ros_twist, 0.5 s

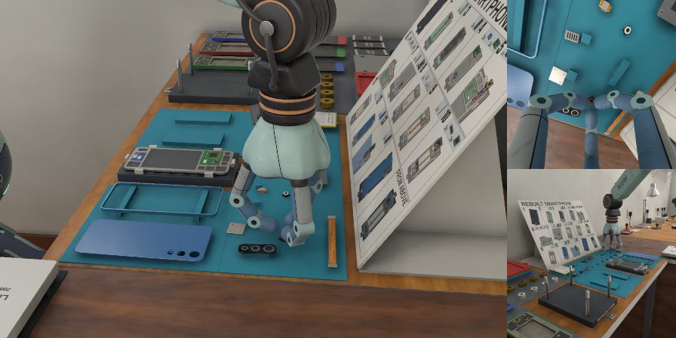R 527 -205 11, 0 -1 -100, 100 -8 0, 12, tips 0 -14 133, 12 7 133, -12 7 132. Base. Camera 559 -768 399, -11 87 -47, 99 12 0

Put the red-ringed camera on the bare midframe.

twist: {linear: {x: 0.000, y: 0.002, z: -0.016}, angular: {x: 0.00, y: 0.00, z: 0.03}}
gripper: {position: 0.007}
thumb: {thumb_x: 0.000, thumb_y: 0.003, thumb_z: -0.001}
index: {index_x: -0.003, index_y: -0.002, index_z: -0.001}
middle: {middle_x: 0.003, middle_y: 0.000, middle_z: -0.001}
cmd_vel: {linear: {x: 0.000, y: 0.000}, angular: {z: 0.000}}
